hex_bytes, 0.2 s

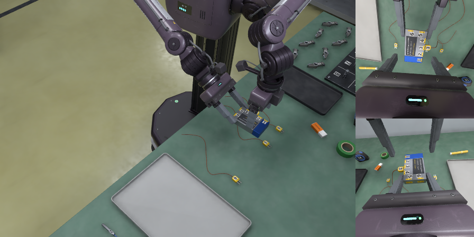R 206 892 770, 67 51 -54, -63 0 -78, 60. L 257 849 732, -3 100 0, 62 2 78, 92. Camera 1059, 2 77 64, 100 -2 0

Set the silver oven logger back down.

8027FC802800800800A5A80180180080C7EF81A29D
